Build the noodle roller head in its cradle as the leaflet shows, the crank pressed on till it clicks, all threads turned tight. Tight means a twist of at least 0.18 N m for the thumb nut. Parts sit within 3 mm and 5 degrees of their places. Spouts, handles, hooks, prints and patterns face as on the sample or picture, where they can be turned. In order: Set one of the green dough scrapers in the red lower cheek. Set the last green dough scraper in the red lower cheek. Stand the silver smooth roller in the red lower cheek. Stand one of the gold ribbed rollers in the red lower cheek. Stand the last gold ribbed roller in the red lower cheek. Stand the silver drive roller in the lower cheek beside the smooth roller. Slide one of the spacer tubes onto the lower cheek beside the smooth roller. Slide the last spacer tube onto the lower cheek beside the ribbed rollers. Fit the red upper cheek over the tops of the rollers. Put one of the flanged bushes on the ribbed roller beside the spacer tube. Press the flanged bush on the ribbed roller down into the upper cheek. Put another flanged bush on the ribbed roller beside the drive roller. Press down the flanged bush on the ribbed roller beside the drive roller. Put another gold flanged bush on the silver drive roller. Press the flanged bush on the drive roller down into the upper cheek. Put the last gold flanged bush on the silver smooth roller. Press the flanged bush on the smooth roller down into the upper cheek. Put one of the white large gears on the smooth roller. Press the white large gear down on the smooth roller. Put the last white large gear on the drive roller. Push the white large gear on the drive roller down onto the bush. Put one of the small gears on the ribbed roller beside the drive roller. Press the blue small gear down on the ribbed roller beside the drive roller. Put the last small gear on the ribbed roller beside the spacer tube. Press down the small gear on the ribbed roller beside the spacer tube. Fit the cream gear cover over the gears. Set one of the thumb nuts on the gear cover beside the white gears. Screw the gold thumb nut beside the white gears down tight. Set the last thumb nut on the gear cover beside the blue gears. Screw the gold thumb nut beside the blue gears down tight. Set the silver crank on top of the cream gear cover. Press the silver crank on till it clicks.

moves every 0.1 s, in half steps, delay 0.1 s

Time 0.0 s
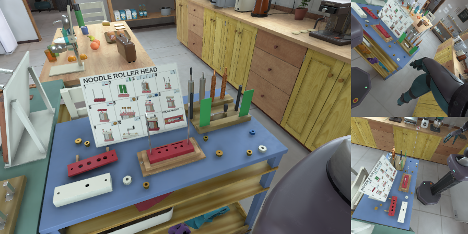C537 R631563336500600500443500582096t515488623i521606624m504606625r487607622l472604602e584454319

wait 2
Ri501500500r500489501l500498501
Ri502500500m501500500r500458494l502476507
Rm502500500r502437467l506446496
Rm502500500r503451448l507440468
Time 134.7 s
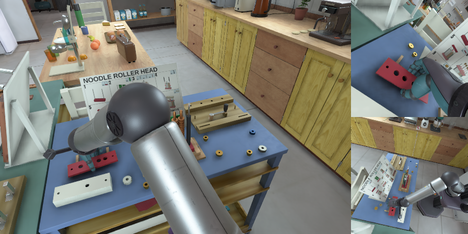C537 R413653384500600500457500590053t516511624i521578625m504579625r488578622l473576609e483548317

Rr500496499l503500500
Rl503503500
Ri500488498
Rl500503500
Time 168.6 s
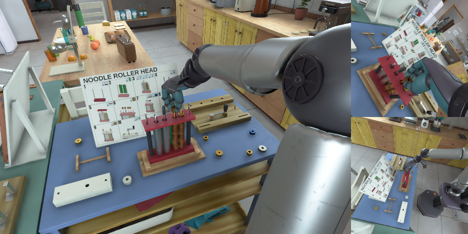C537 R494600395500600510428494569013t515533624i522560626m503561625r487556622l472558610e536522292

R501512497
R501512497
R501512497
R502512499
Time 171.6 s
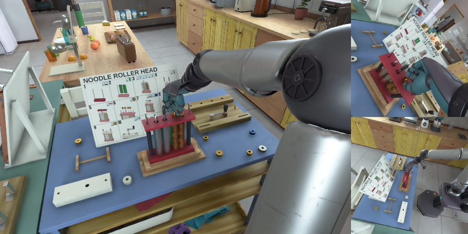C537 R495603395500600509428494569015t515532624i521562626m504562625r487561622l472564609e537522293

R502508499t499500500i500499500m500501500
R502514499t500505499i500496499m500499500
R501522497t500502500i500499500m500498500
R501526497t501505499i500497499m500498500r500497500l500498500
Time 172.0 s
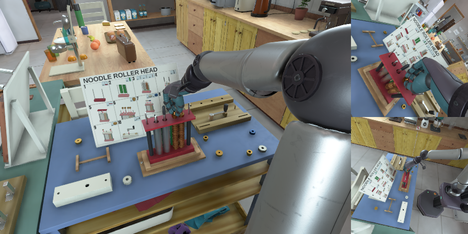C537 R495604395500600509428494569010t515535624i521558625m504560625r487558622l472560609e537522294

R502532496t501510497i500494498m500498499r500495500l500495500
R502536499t502514495i499492497m500497498
R502532496t502511496
R502532496497500499500
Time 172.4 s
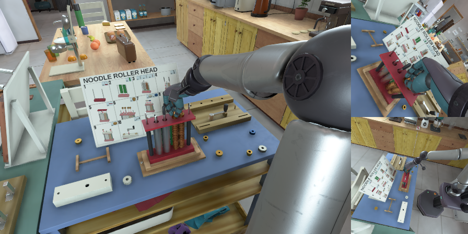C537 R495606395500599510428493569004t515539623i521557625m504558625r487554622l472556609e537523295

Rt502512496
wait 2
Rt502509497i500493498m501498499r500502500l500502500
R502526499t502499500i500501500m500504500r500508500l499508501
R502512499t501488501i500510500m500510500r500511500l500514500
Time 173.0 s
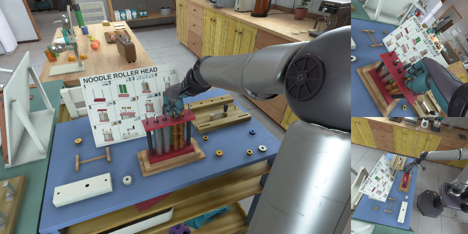C537 R495606395500599511428492569005t514539623i521558625m504559625r487555622l472557609e537523295

R502492499t501484502i500513501m500511501r500514500
R502458499t501481502i501514501l501508499
R503424498t501481502i500506500r500507500l501506500
R505388497t500494501
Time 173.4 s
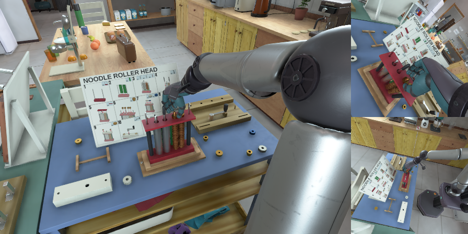C537 R495603395500600509428494569032t515523624i521571625m504570625r487569622l472570609e537523294

R512376497t500501500i500499500l500502500
R540396495500504500500
R573434495498506501500
R597494494497508502500
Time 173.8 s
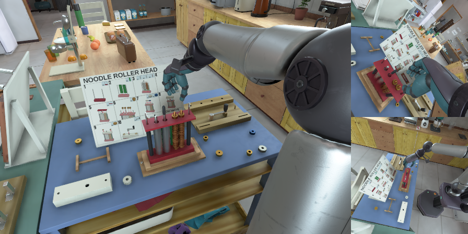C537 R498585395500600509428494570034t515522624i521571625m504571626r487572622l472573609e535520288

R607544495497508502500e529502497
R607580495497508502500e538506506
R605594493498508501500
R605598493498508501500
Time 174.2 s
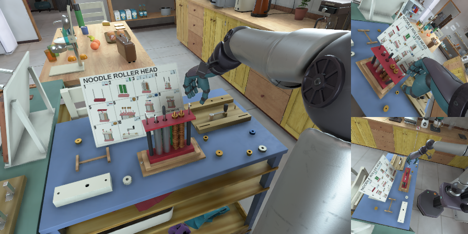C537 R515592395500600507432494573034t515522624i521571625m504571626r487572622l472573609e538521287

R605598493498508501500
R605598493498508501500
R604598494498508501500
R604596494498510501500
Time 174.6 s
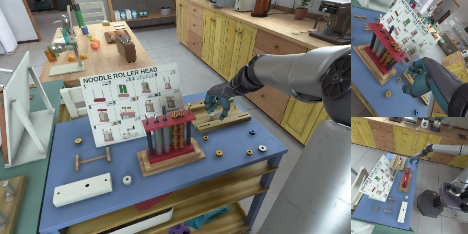C537 R533608394499600506435495576034t515522624i521571625m504571626r487572622l472573609e546523291

R603598493498510501500
R604596494498510501500
R603598493498508501500
R601596494498508501500
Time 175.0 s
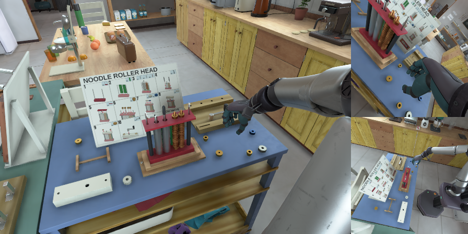C537 R550625394498600505440495580034t515522624i521571625m504571626r487572622l472573609e556528296

R594596494498508501500
R576588496498506501500
R557580496
R536562496500502500500
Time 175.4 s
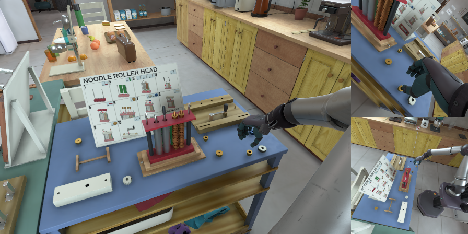C537 R565640394497600504443496582034t515522624i521571625m504571626r487572622l472573609e568537301

R518546495
R508526497
R501512497
hold
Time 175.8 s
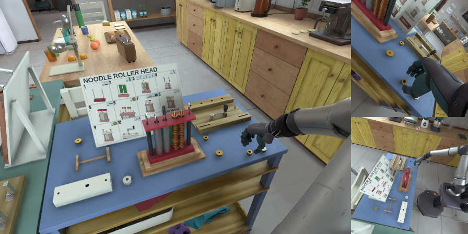C537 R568648393497600504443496582034t515522624i521571625m504571626r487572622l472573609e574542304

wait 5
R499496498
hold
hold
hold
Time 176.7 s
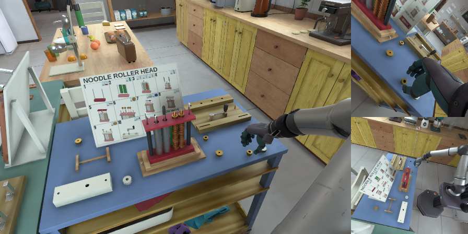C537 R568648393497600504443496582034t515522624i521571625m504571626r487572622l472573609e574542304

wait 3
R498512497t500504500i500496500m500495500r500494500l500495500
R498526497
R498534497t500504500i500495500m500494500r500494500l500495500
R499530498t499504500i500495500m500494500r500494500l500495500
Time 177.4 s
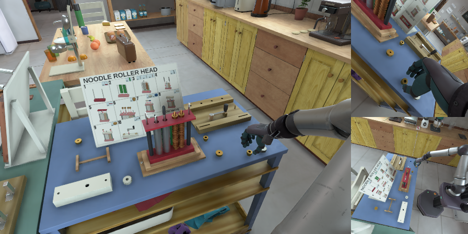C537 R568650393498600504443496582028t516525624i521568625m504567626r487567622l472570609e574543304

R499520498i500495500m500494500r500494500l500495500
Rt500503500i500495500m500494499r500494500l500494500
Rt500504500i500495500m500494499r500494500l500494500
Rt500499500i500495500m500499500r500494500l500494500
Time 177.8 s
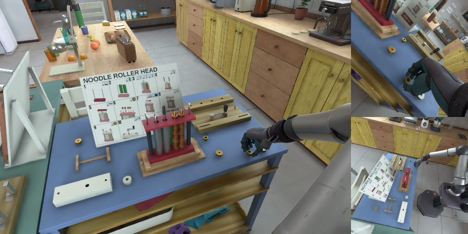C537 R568654393497600504443496582018t515528624i521562625m504560626r487560622l472563609e576546305

Rt500501500i500499500l501495500
Rt501508498i500497499m500498499
Rt502515496i500495498m500496498
hold
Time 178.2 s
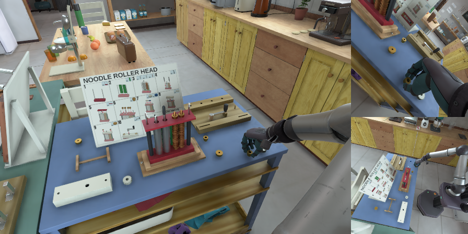C537 R568654393497600504443496582016t515528624i521559626m504559626r487554622l473557609e576546305

Rt501512497i499493498m500495498r500499500l500499500
hold
R496490498m501495498
R495474496t500511497
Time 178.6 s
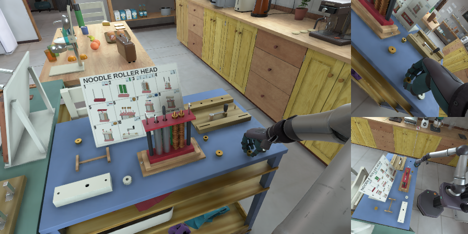C537 R568654393497600504443496582014t515531624i521560626m503559625r487553622l473556609e576546305

R483452492
R462430482500498500500
R439416473500496500500
R419410464
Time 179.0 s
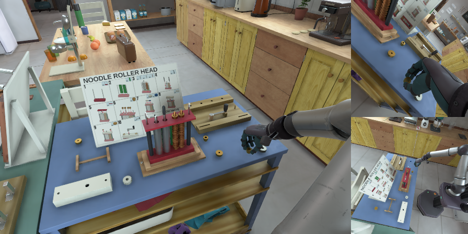C537 R566648392497600504443495582014t515530624i521560626m504559625r487553622l473555609e573541303

R406412459500494500500
R397414460500494500500
R394416462500494500500t501512497i500493497
R394418466500494500500t501513497i500492497
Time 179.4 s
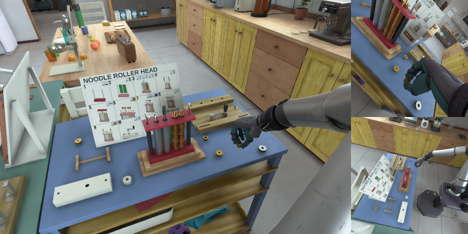C537 R552634386497600504441495581014t515530624i521560626m504559625r487553622l473555609e562530294

R393418472498494501500
R393416479498494501500t501511497i499494498
R391414487500494500500
R391414495500494500500
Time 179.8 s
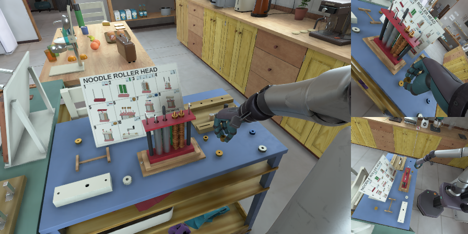C537 R534620381497600503438496579014t515530624i521559625m504559625r487553622l473555609e548522286

R391416502500494500500
R393416512500494500500
R396416523500494500500
R397416532501494502500
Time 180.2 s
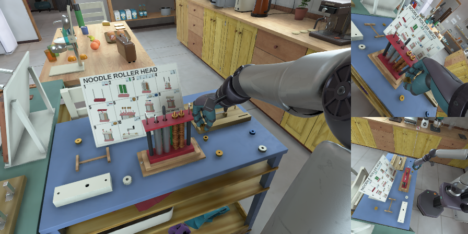C537 R516606381498600503436496576014t515530624i521559625m504559625r487553622l473555609e538519280

R398420538499494503500
R402424540501494502500
R408436539500494500500
R418452535
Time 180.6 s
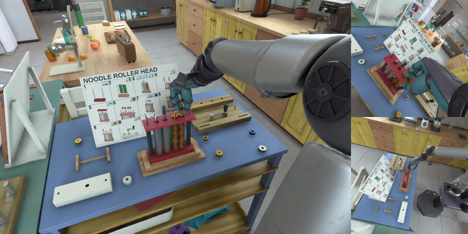C537 R498592387497600503433496574014t515530624i521559625m504559625r487553622l473555609e535519283

R435476525500496500500
R460498516
R480510506
hold
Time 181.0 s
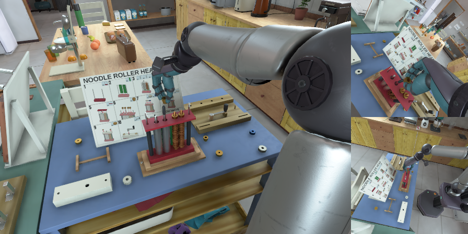C537 R486587392497600503431496572014t515530624i521559625m504559625r487553622l473555609e534521290

R499506498501500502500
hold
hold
hold
